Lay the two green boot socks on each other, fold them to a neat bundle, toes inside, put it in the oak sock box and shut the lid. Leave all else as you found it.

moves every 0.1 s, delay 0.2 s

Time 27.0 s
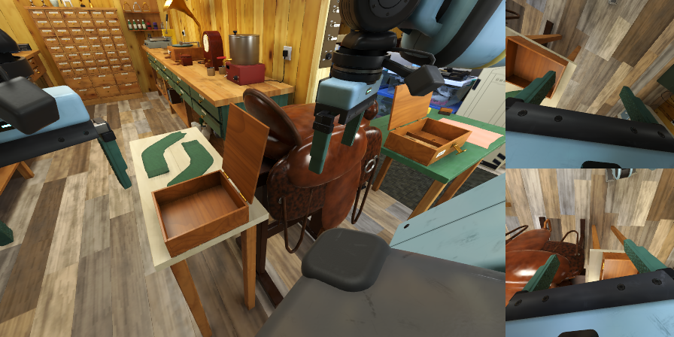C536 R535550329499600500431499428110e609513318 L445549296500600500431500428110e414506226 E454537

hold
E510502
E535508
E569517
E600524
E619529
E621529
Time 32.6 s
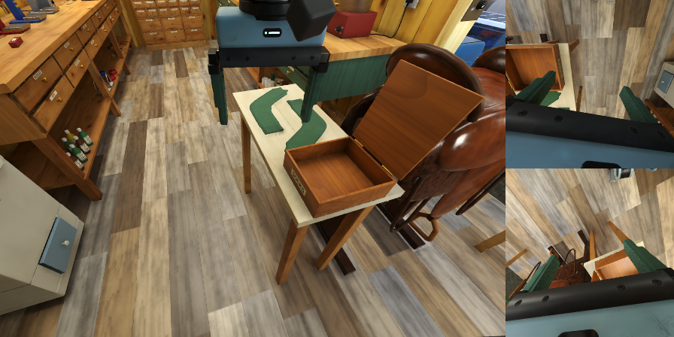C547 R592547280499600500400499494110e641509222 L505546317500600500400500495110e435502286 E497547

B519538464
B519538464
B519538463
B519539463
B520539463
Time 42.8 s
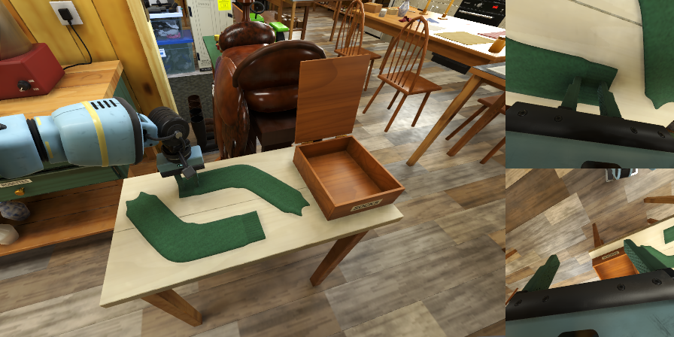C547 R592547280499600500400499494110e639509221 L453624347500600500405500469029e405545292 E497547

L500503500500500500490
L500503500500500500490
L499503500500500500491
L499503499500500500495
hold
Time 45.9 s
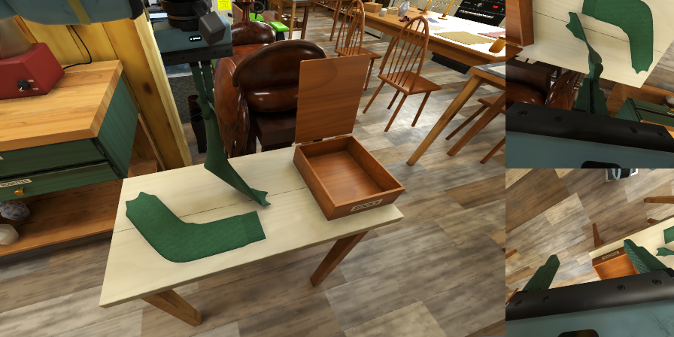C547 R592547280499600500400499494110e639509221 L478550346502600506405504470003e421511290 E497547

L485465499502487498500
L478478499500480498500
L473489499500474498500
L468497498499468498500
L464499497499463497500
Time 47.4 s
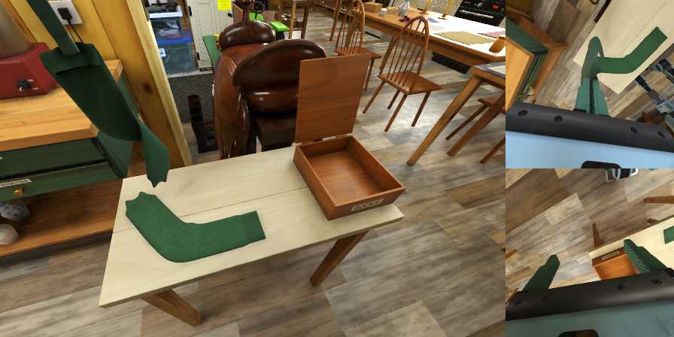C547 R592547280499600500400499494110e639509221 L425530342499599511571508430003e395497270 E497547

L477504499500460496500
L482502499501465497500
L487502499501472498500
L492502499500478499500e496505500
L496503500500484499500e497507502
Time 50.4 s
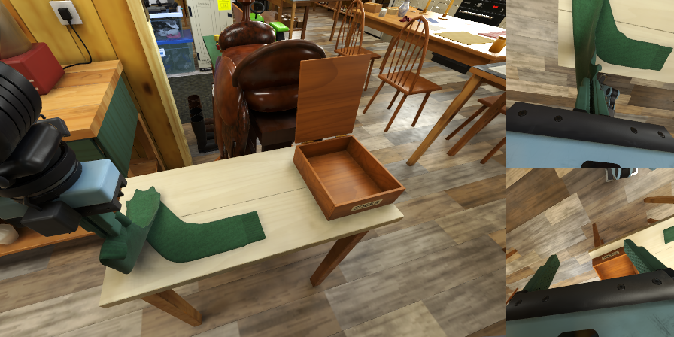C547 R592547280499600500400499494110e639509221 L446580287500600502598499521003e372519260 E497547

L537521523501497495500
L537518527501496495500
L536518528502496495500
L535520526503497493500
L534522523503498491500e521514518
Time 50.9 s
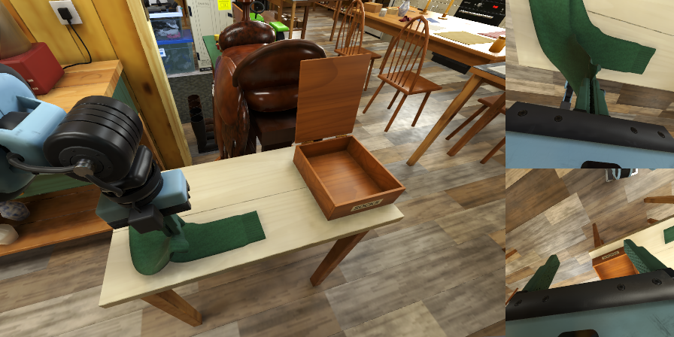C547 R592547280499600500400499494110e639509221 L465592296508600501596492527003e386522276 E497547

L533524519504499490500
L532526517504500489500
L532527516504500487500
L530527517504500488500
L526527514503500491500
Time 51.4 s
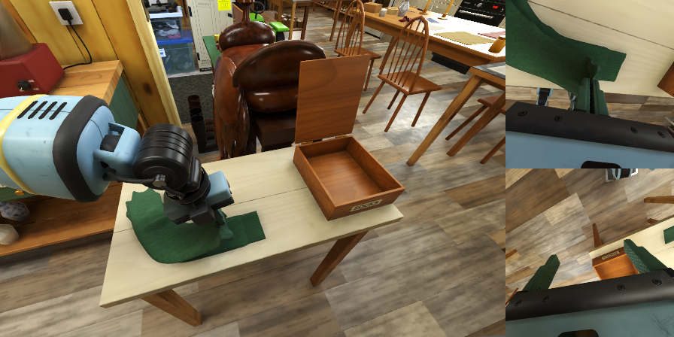C547 R592547280499600500400499494110e639509221 L485607308527596508592472528003e397534288 E497547

L521526510
L514523506499499506500e526506512
L507520503496499516500e541496516
L502516502494500523500
L500513500493500525500
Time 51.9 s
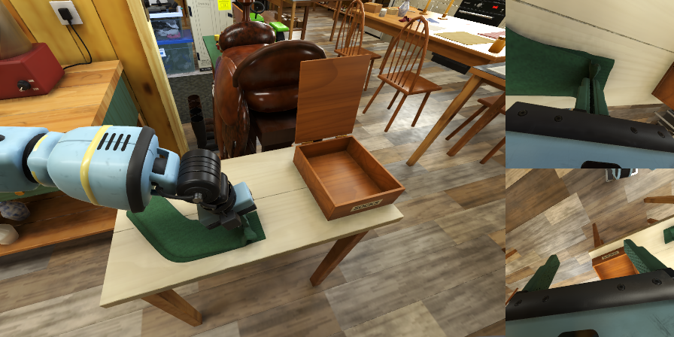C547 R592547280499600500400499494110e639509221 L495620312524597507593475528003e411541294 E497547

L499506500495500516500
L499504499498500506500
hold
hold
L499502500499500500530
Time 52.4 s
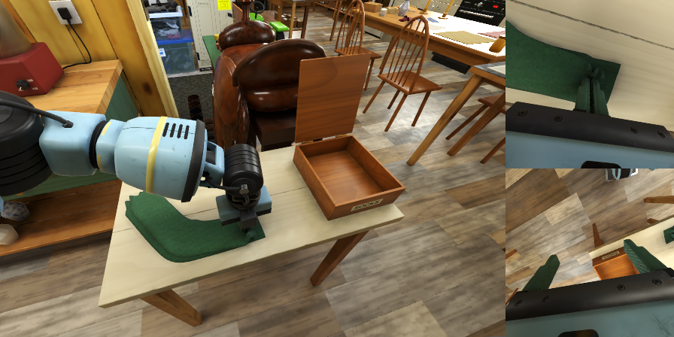C547 R592547280499600500400499494110e639509221 L495623312500600500596500529003e424540297 E497547

hold
L499501500500500500500
hold
L500501500
L503501501
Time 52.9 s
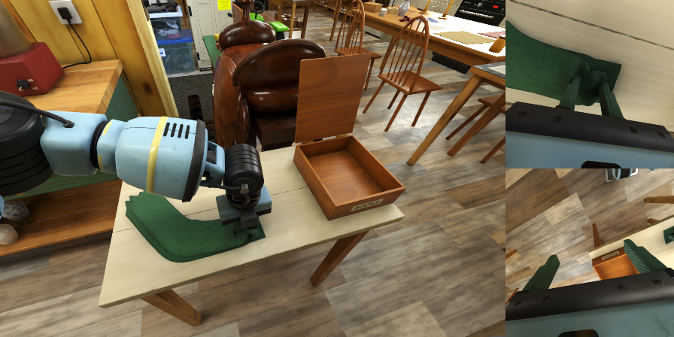C547 R592547279499600500400499494110e639509221 L495623312500600500596500529033e425540297 E497547

L507501502
L509499503
L509495503
L504481502
L496468501500502500500
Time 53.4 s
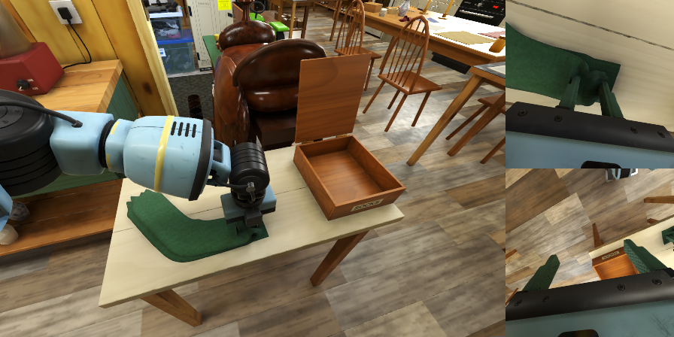C547 R592547280499600500400499494110e639509221 L498623313500600500596500529033e427540298 E497547

L477466502500508500500
L459474504500514500500
L446481505500517500500e450485485
L441486505500519500500e447490481
L440489506499520500500e449493477
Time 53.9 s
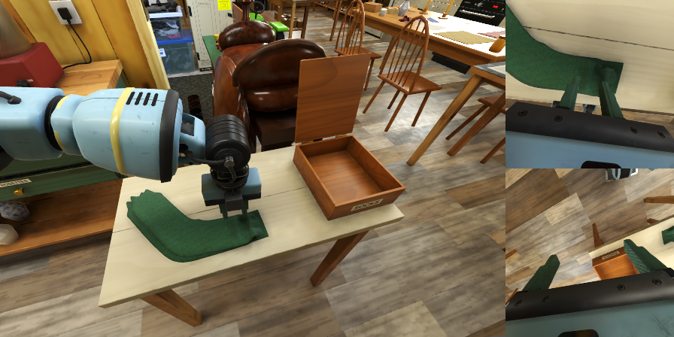C547 R592547280499600500400499494110e639509221 L487609315500600500599500515033e417533295 E497547

L441491508499521500500
L442493510500521501500
L443496513500521501500
L445500515500521501500
L447502518500522500500
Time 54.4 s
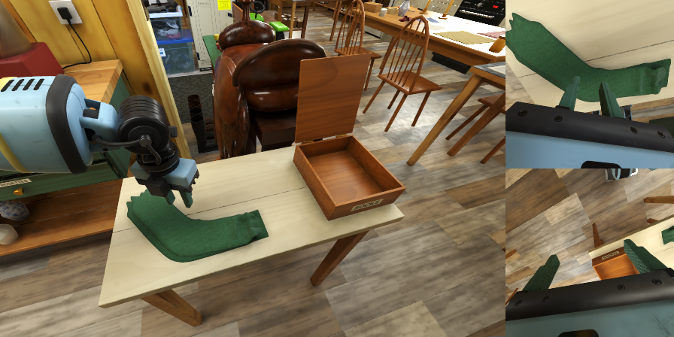C547 R592547280499600500400499494110e639509221 L455603319500600500597500477033e391530283 E497547

L449503519500522500500e481503483
L451504519500520501500
L460503516500516501500
L472503511500512500500
L485501506500507500500
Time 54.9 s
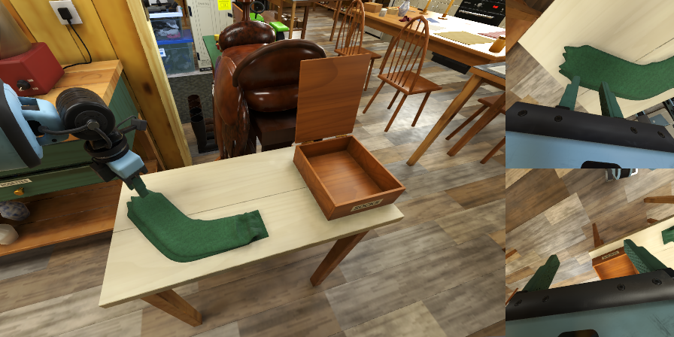C547 R592547280499600500400499494110e639509221 L427605329500600500582500443033e378533272 E497547

hold
hold
hold
hold
L500514503499500499526
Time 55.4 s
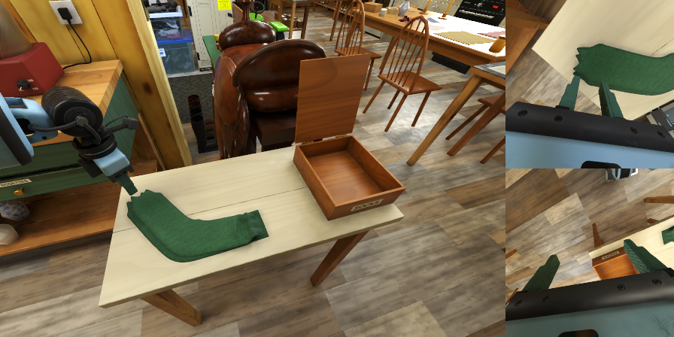C547 R592547280499600500400499494110e639509221 L422605331500600500577500436033e376534270 E497547

L500529506497500497500
L500537507497500496500
L500535506498500497500
L500529503
L501520501
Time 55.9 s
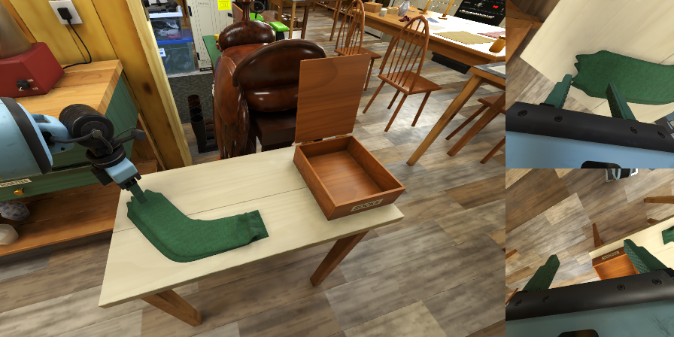C547 R592547280499600500400499494110e639509221 L422617333504600496577494436059e378540273 E497547

L500510500500500500500
L500504500
hold
hold
hold
L500503500500500500460
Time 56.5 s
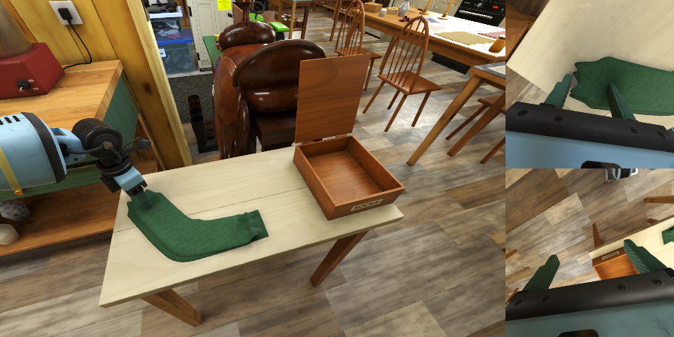C547 R592547280499600500400499494110e639509221 L422624334505600496576494436059e379544275 E497547

L500503500500500499460
L499503500499500500490
L498503500500500500490
L499503499500500500490
L498503500500500501490
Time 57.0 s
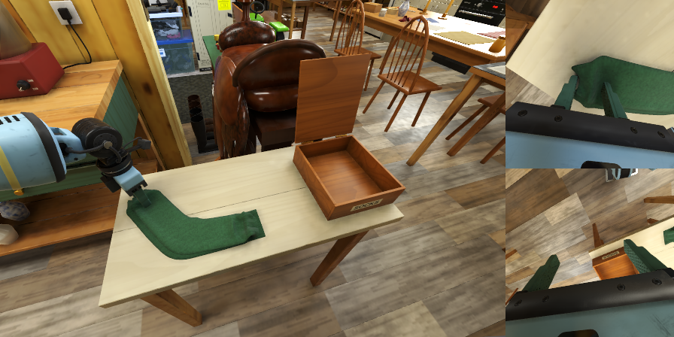C547 R592547280499600500400499494110e639509221 L422624334506600496576493436032e379544275 E497547

L499503500500500501490
L499503499500500501490
L498504500500500501490
L498504500500500500490
L498504500500500500494
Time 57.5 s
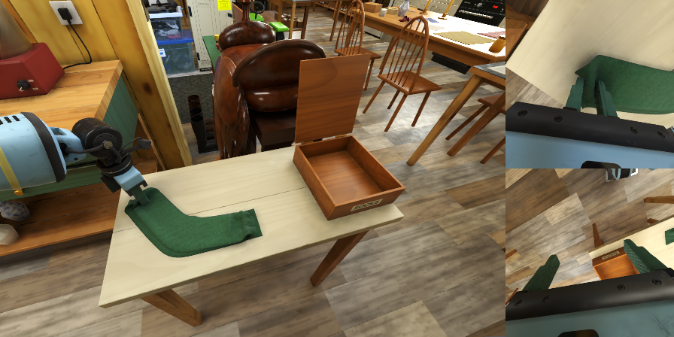C547 R592547280499600500400499494110e639509221 L422624334506600496576493436015e379544275 E497547

L498504500500500501494
hold
hold
hold
L498504500500500500490
hold
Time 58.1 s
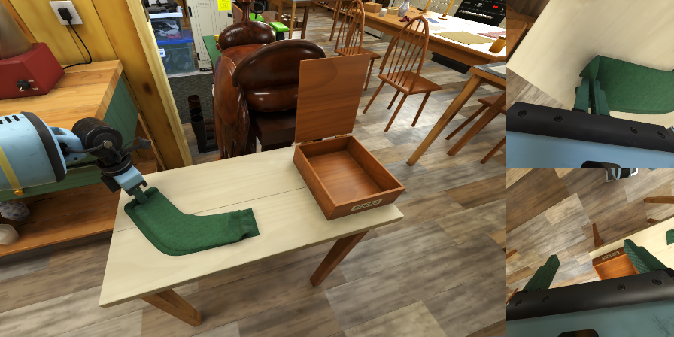C547 R592547280499600500400499494110e639509221 L422624334506600496576493436006e379544275 E497547

hold
hold
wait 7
L501497497501499503500e500494500
L506485493504497505500e498486498
L511473490506496507500e497480496
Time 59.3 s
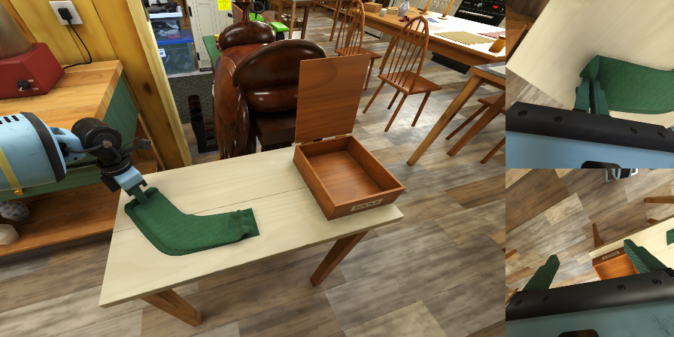C547 R592547280499600500400499494110e639509221 L422624334506600496576493436005e379544275 E497547

L515465487506495508500e499478497
L519464484506494509500e502477500
L523469481506493509500e508479504
L527475478505493508500e510481506
L530479476505493507500e516481510
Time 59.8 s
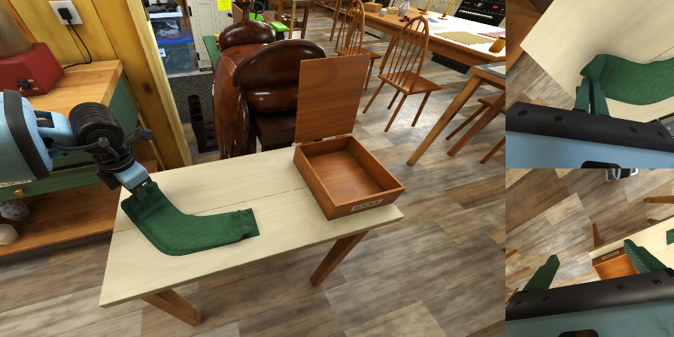C547 R592547280499600500400499494110e639509221 L430608327491599506581511443005e379534273 E497547

L532485476505492508500e522483515
L533491477504492509500
L533501480504492508500
L531512484504492508500
L529520488504493508500
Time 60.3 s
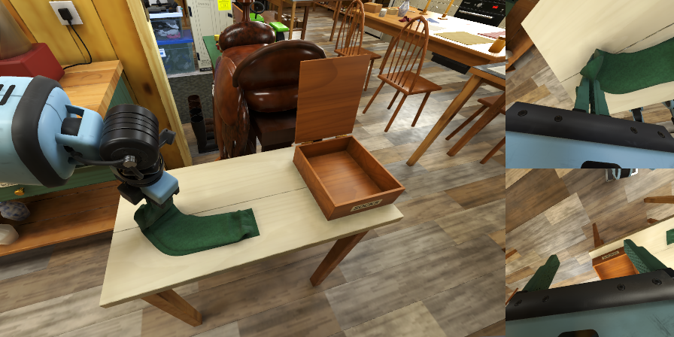C547 R592547280499600500400499494110e639509221 L446600315475596513585528456005e389525280 E497547

L526524491503494508500
L525526492503495507500
L525527493503495507500
L523525493503495506500
L520521494502496506500e537513510
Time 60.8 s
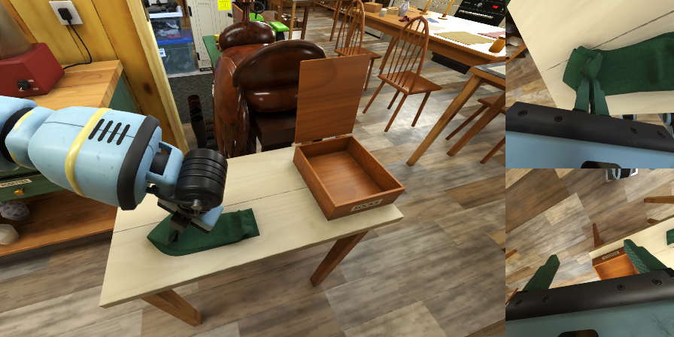C547 R592547280499600500400499494110e639509221 L462613308458590515584544469005e415532294 E497547

L514514496502497504500
L507506498
hold
hold
hold
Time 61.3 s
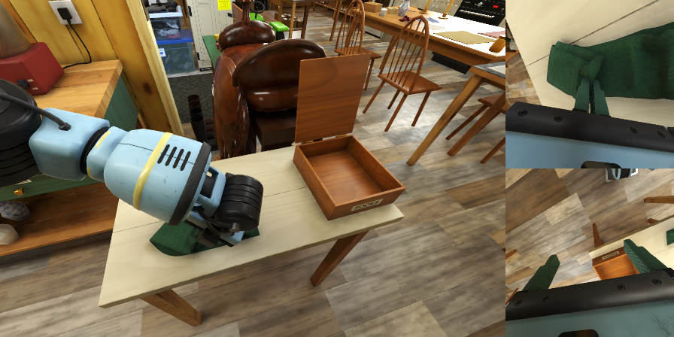C547 R592547280499600500400499494110e639509221 L469619306452586516582550474005e426536297 E497547

L500500500500500500540
L500500500500500500540
L500500500500500500540
hold
hold
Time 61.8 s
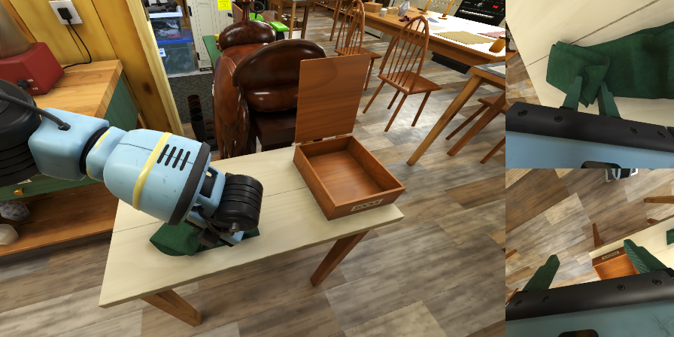C547 R592547280499600500400499494110e639509221 L469619306453587516583550474034e426536297 E497547

hold
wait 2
L506498498498500495500
L516491494495500486500
L515482495492503479500
L504472499491508476500
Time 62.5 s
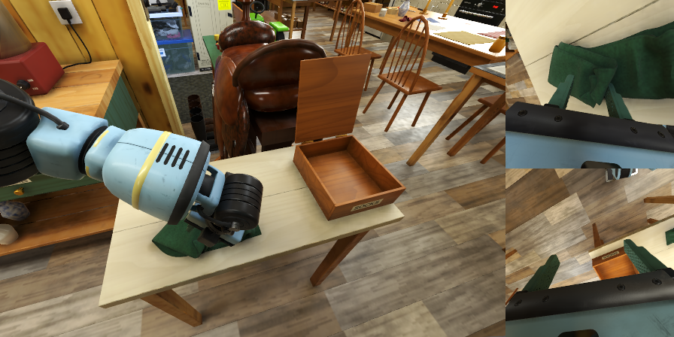C547 R592547280499600500400499494110e639509221 L470619306455588515584547473052e425535297 E497547

L486469504491511477500
L470470509492512481500
L459480512494510487500
L452492513496505493500
L455501512498502497500e465503474
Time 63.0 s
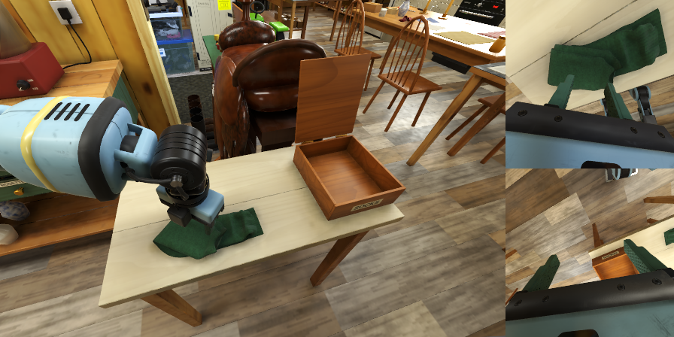C547 R592547280499600500400499494110e639509221 L467605307493600503590507456052e397533287 E497547

L464504510
L477503507
L490502503
hold
L500500500
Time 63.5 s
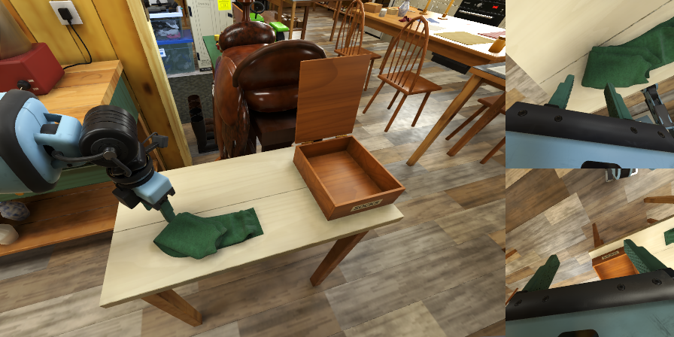C547 R592547280499600500400499494110e639509221 L447604312501600500588499452052e380535275 E497547

hold
L504507500499500498500
L511520499497500494500
L513529499496500493500
L509529499497500495500
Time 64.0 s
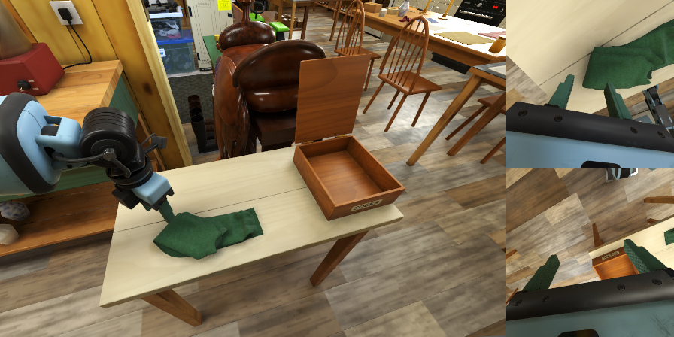C547 R592547280499600500400499494110e639509221 L448606313503600499588497452052e380536275 E497547

L504525499
L501521499
L500519500e502506502
L500518500
L500513501
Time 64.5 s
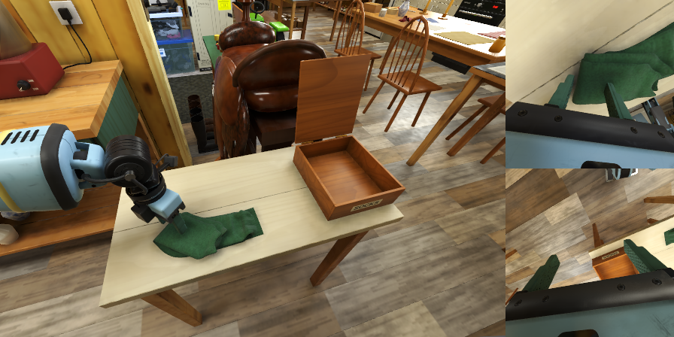C547 R592547280499600500400499494110e639509221 L451620312509599495587490452052e382544277 E497547

L500507500
hold
hold
L500504500500500500460
L500503500500500500460
L499503500500500501460
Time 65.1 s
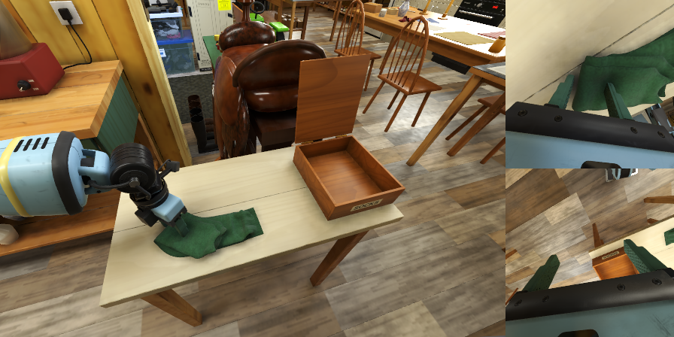C547 R592547280499600500400499494110e639509221 L451624312510599495587489452052e382546278 E497547

L498504500500500502490
L497504500500500501491
L497505500500500501495
L499505499500500501492
hold
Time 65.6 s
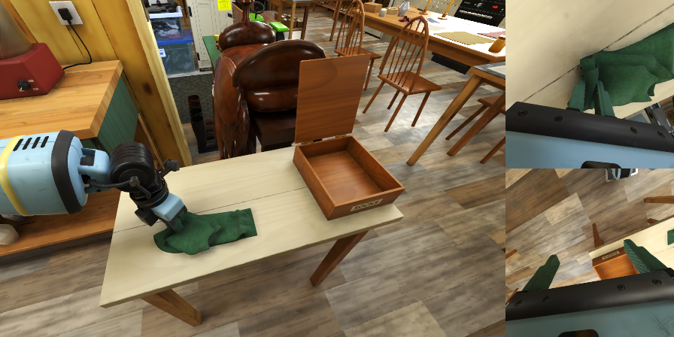C547 R592547280499600500400499494110e639509221 L451623312510599495587489452015e382545278 E497547

hold
L500503500500499501500
L506492499502496505500
L513480499504492510500
L522470499505487513500
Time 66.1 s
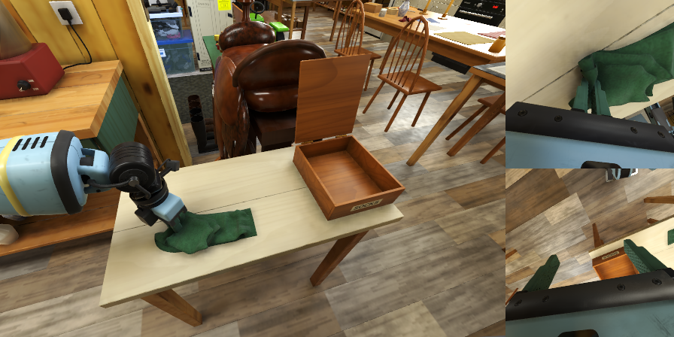C547 R592547280499600500400499494110e639509221 L452623312510599495587489452007e382545278 E497547

L528467498506485513500e536473523
L533471498505483512500
L537477499503481511500
L539486500501480510500
L540494502501480510500
